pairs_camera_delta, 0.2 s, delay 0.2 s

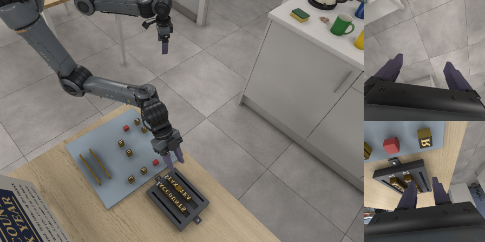R -23 151 953, 30 84 44, 75 -50 43, 36. L -96 -384 1339, -7 59 80, -23 -80 56, 94. Base. Camera 932, 7 -59 -80

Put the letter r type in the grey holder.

R: position x=-25 y=-39 z=+36 rotation rx=-0.9 ry=+1.2 rz=+0.8 | L: position x=-1 y=+0 z=+0 | base forward=+0 left=+0 turn_left=+0.0
